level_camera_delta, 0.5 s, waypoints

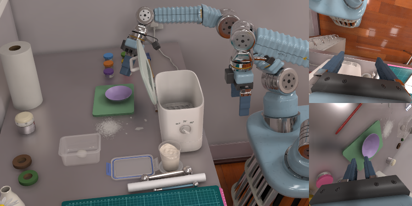R -162 896 1565, -38 79 -48, -21 -58 -79, 24. L 213 810 1198, 0 100 0, 9 0 -100, 94. Camera 1719, -3 55 83, 100 6 0

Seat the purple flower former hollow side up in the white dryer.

R487535464 L500500500500500500500
